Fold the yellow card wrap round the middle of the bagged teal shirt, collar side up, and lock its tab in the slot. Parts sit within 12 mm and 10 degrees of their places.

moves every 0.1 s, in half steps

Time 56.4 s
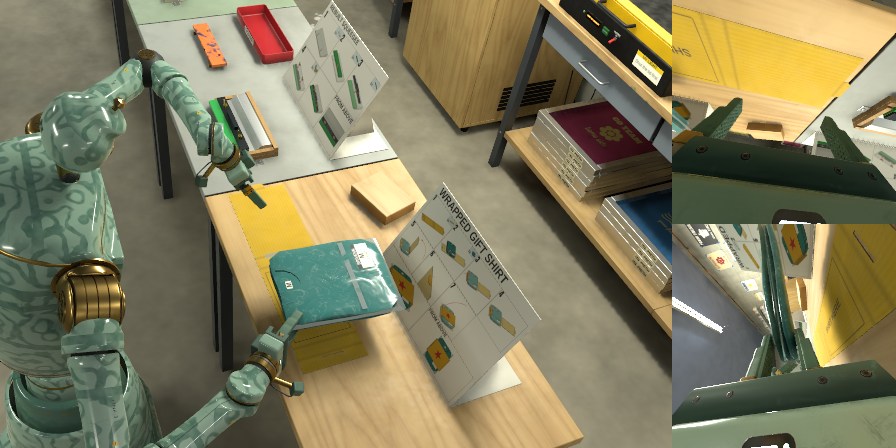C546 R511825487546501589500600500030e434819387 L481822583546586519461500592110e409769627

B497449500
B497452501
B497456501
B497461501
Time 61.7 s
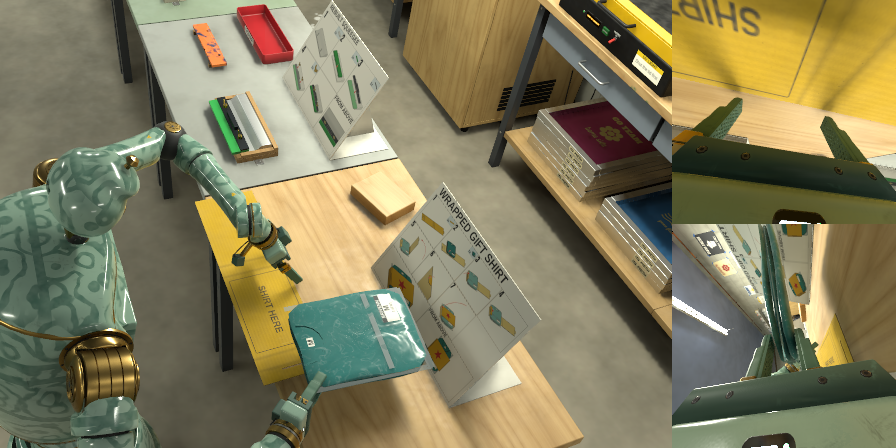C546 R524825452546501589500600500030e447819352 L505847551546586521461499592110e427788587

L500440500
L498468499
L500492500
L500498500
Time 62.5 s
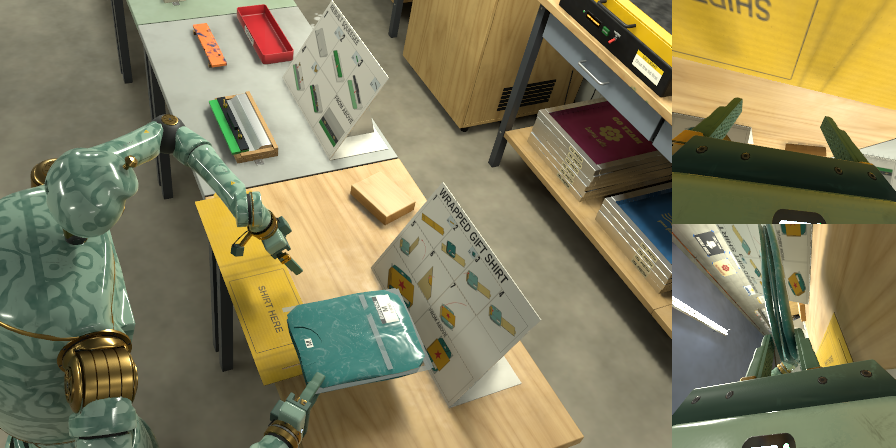C546 R522826451546501589499600499030e444819351 L504840550546587520461499592110e425784587

B456501499
B451501498
B454501498
B463501499
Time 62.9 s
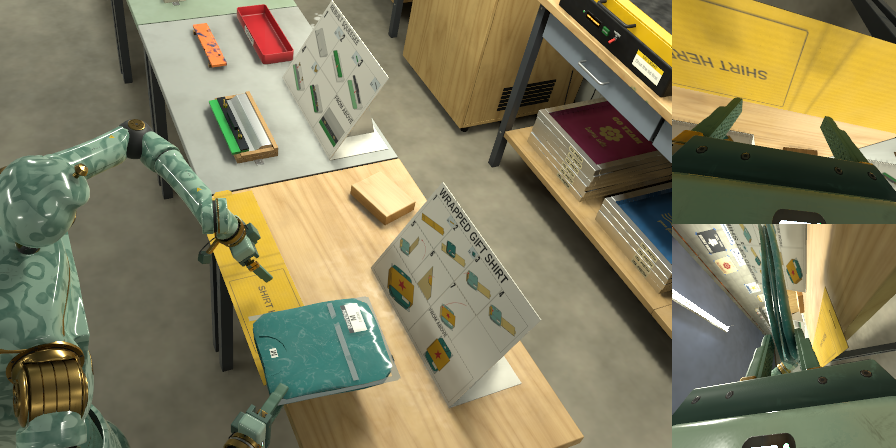C546 R503825443547500588500600500030e426819344 L485839542547586520461499592110e407784579

B477501499
hold
hold
hold
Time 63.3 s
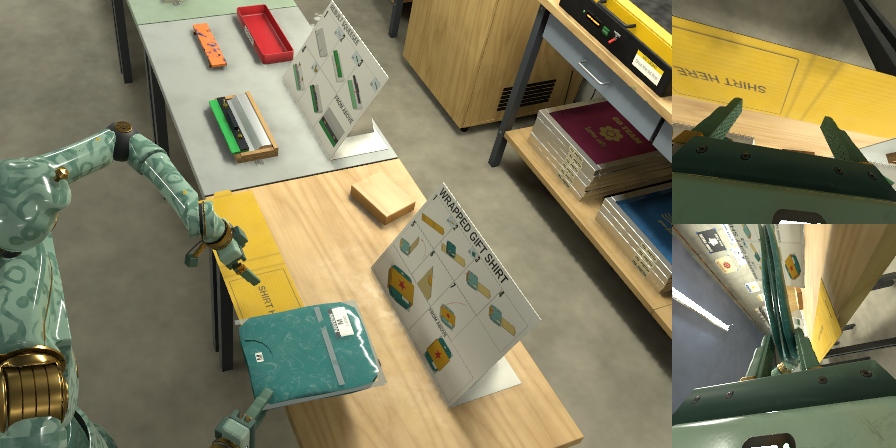C546 R497825441547500588500600500030e420819342 L480840540547586520461499592110e402784577

hold
hold
hold
hold
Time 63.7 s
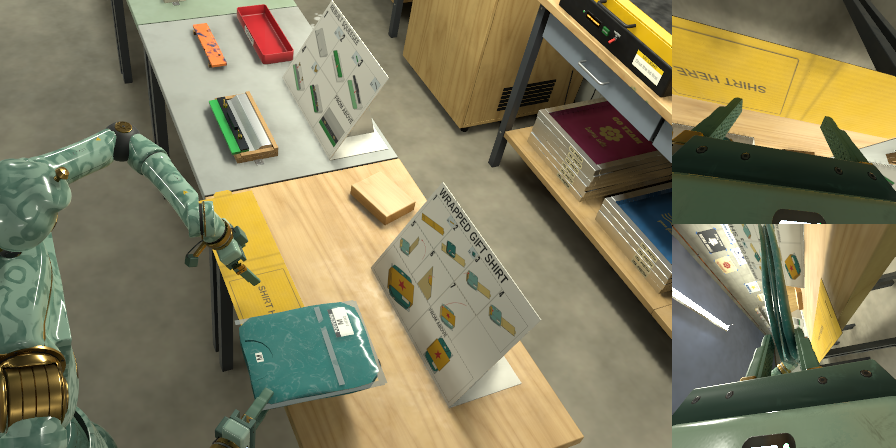C546 R498825441547501588500600500030e420819342 L480840540546586520461499592110e402784577

hold
hold
R496500507 L494498504506502500460
R492502518 L485498512515506499460
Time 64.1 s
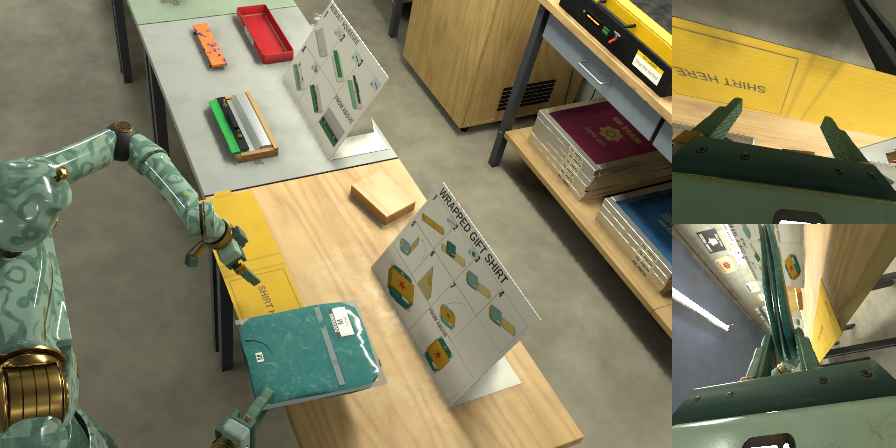C546 R497826441547501588500600500030e420820342 L480840540546586521462498592105e402784577

R484504535503496499500 L473496523528512499460
R477506549 L466494531539516498460
R472510558501494498500 L460492537547518499465
R471512560501494498500 L455490540551520498500
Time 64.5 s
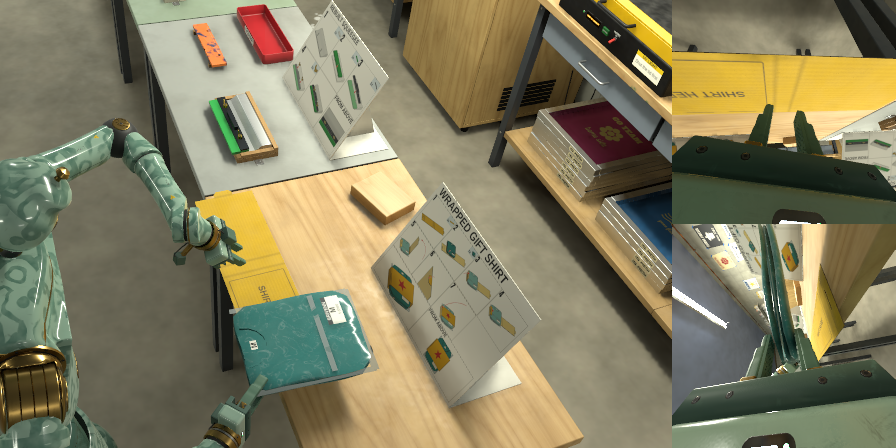C546 R494827449545500589500600500030e424822345 L474839545550579535471478593030e399783579

R471512562501494498500 L455490540551520498500
R468510563501494498500 L456490538551520498500
R468510563502494501500 L456490538553520499500
R471510562502494501500 L456488538553520499500e477502513
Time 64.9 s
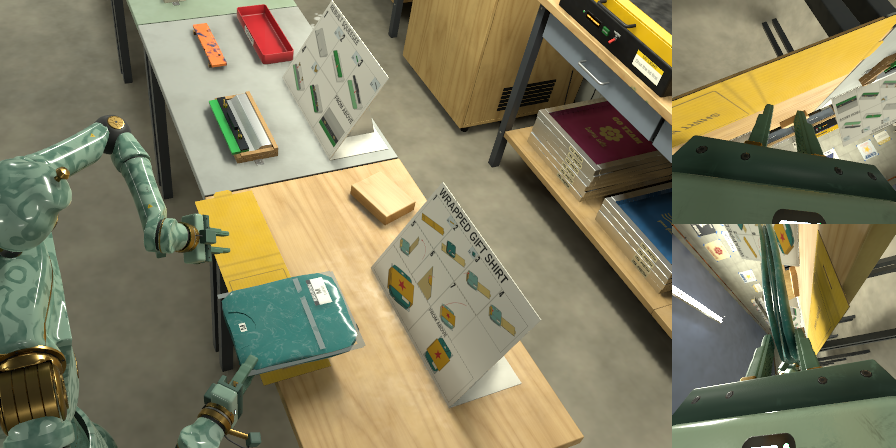C546 R487831464541500591500600500030e430825351 L464836555559559555486440579030e394784582

R471512562501494498500 L458488537551520498500e475502513
R471512560501494498500 L458488537551520498500e468504514
R473514554 L457488534551520498500e466506514
R478516547 L458488532551520498500e457512515
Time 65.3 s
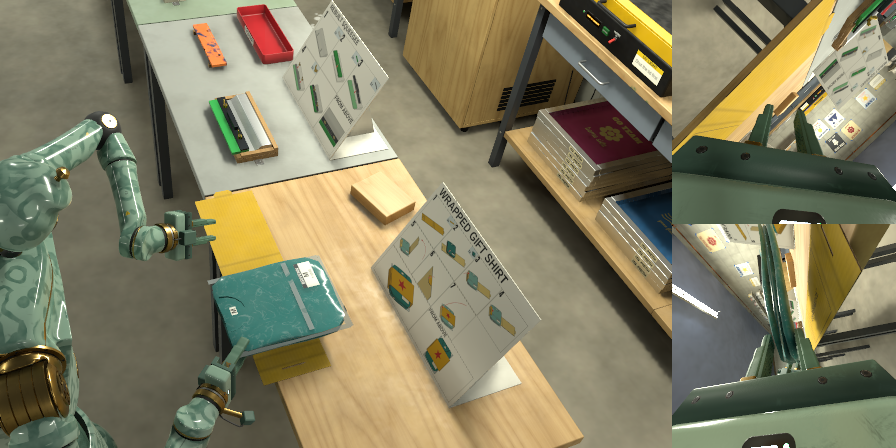C546 R482834477538501592500600499030e436829358 L455834562569535564496415552030e387784586

R480522540503498499500 L458486532551520498500e444518517
R484524535 L456486531552520496500e435516518
R487524527 L459488528547518497500e435510516
R489524521 L462490525543518498500e439504513
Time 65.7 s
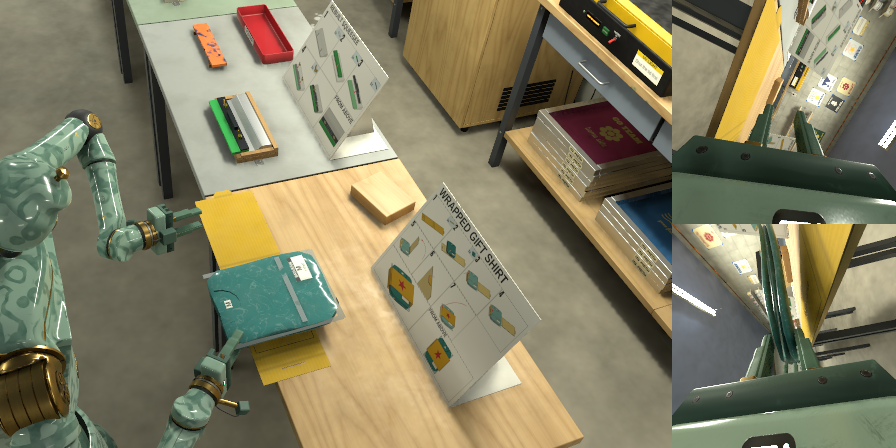C546 R479839484537500593501600500030e434835366 L447831568577513562500402522030e375787589

R493518515500500500500 L473492518532514498500e453500509
R497508509 L482496511522508499500e471500505
R499502504 L490498505511504499500e487498502
Le496500501
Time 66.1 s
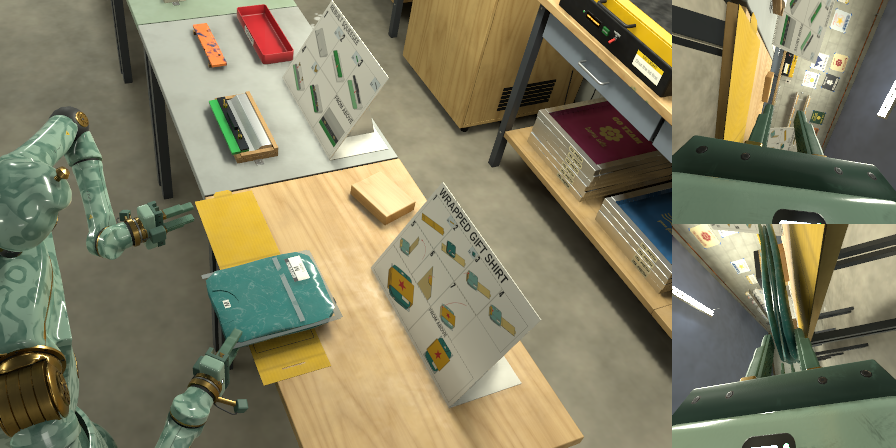C546 R477843487537501593501600499030e433837368 L441830572583500556500400500030e368787591

L500498500
hold
hold
hold
R500500500
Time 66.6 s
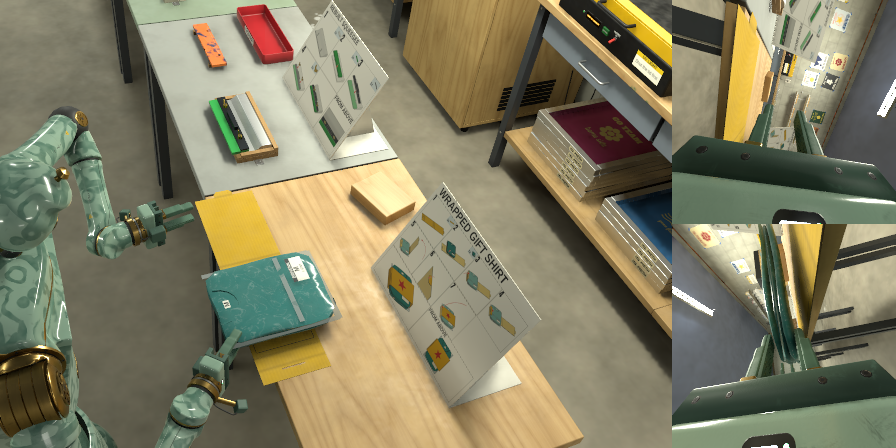C546 R477843487537501593500600499030e433837368 L441830572583500556500400500030e367787591

R498504499
R498510499503500499500
R498518499504502499500
R498520499
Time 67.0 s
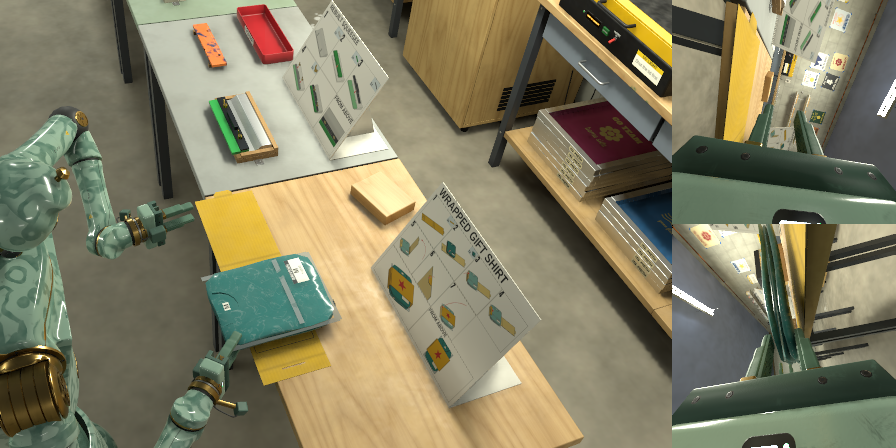C546 R477845487537500593501600500030e428840370 L441830572583500556500400500030e367787591

R498518499
R498512499
R498506499500500500523
hold
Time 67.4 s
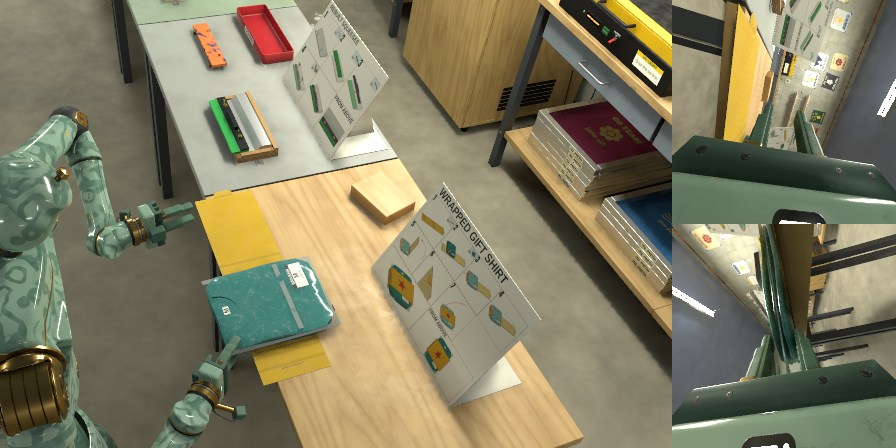C546 R477849487538500593500600500035e424842372 L441830572583500556500400500030e367787591

hold
hold
R499500497
R494500487
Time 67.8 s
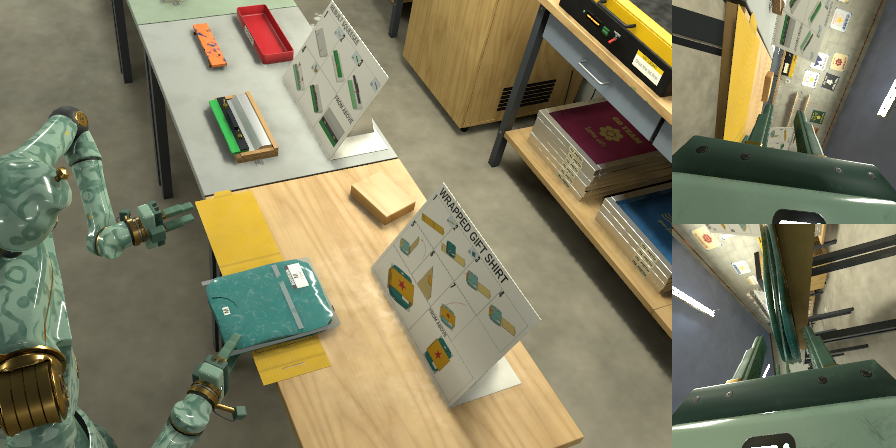C546 R477848487538499593501600501053e423842372 L441830572583500556500400500030e367787591

R489498471
R478500446
R472500425500504500500
R478494427500514500500
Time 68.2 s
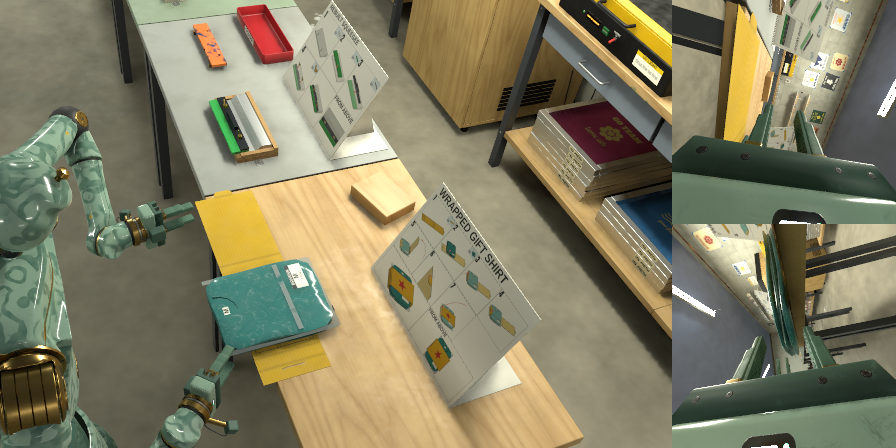C546 R473848476539500592500600500053e414841364 L441830572583500556500400500030e367787591

R489488437500526500500
R506482458500540500500
R518478470500550500500
R525474477502556501500
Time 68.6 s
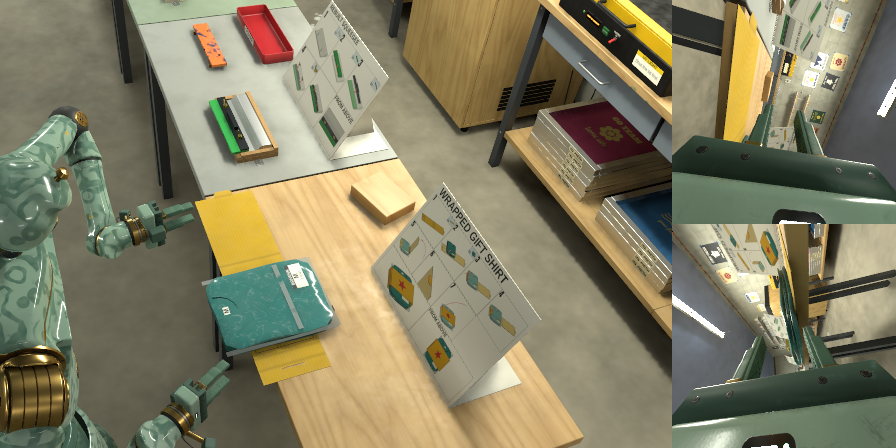C546 R473845466561500579500600500053e400841363 L441830572583500556500400500030e367787591

R527472477502560501478
R537464479502560501500
R544458483500554500500
R537466489499540502500
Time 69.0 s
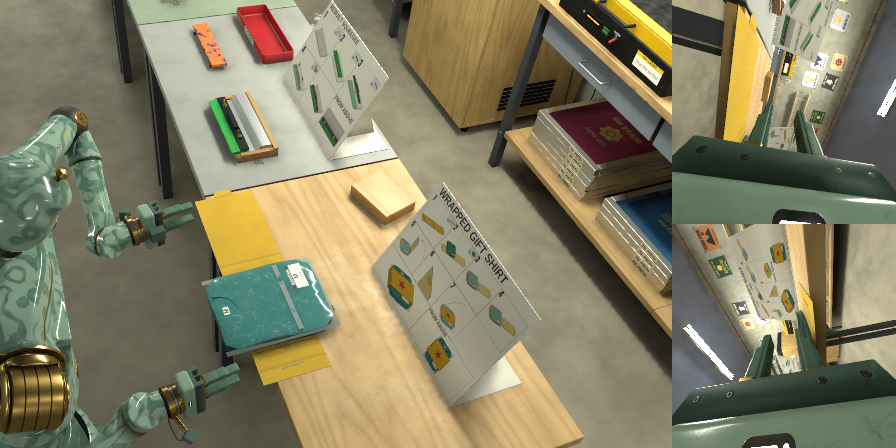C546 R480839462586499552500600500031e388847379 L441830572583500556500400500030e367787591

R521478494501522503500
R508490496502510501500
R503496499
hold
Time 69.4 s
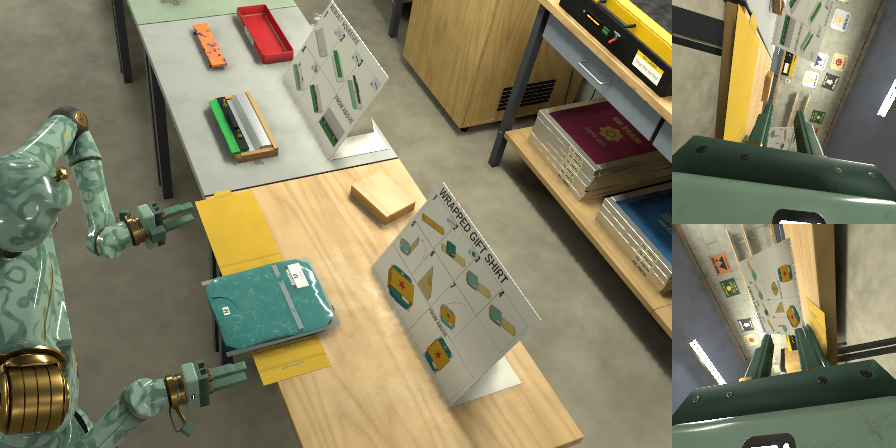C546 R484835461592500538500600500031e387848386 L441830572583500556500400500030e367787591

hold
R502508501 L506512494500504500500e503510497
R506520502498500499500e504500499 L513530486502508501500e506526494
R511540506496500499500e504502506 L523556474502514501500e515544488
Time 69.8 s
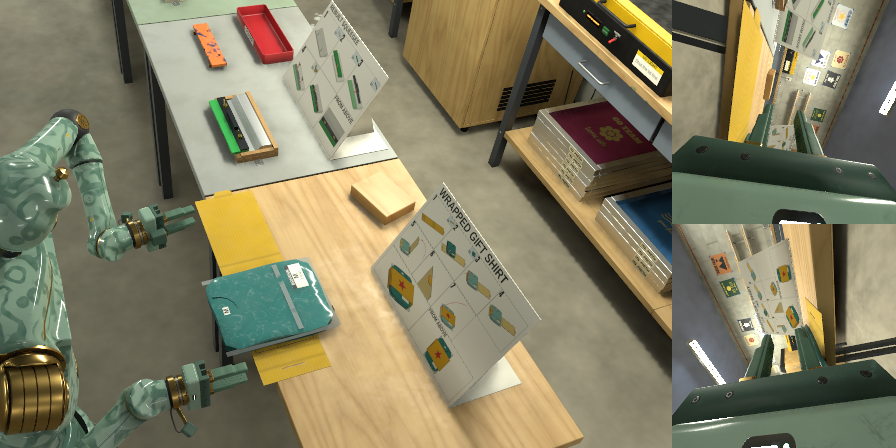C546 R485837461592500538500600500031e387848386 L443833570584500554500400500030e368789590

R516556508496500499500e501504515 L533576465502520501500e521556482
R521560511496500499500e506504521 L538580462502524501500e522556480
R525552513496500499500 L540572469502522501500e528544480
R533534513 L543546485502514501500e524526485
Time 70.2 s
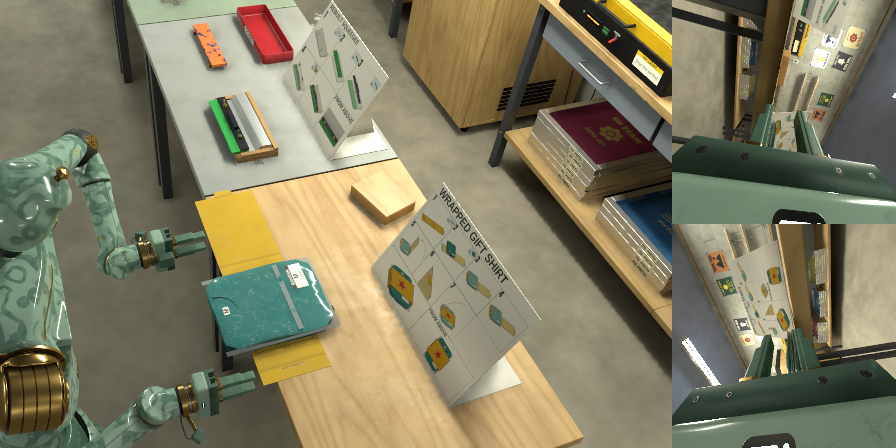C546 R489848463592500538501600497031e389849390 L450847564590499543500400498030e373800586

R537516515 L544520502e516512491
R532504513 L533506509499502502500e509500497
R518502508500500500469 L519502506499502502470
R508500503
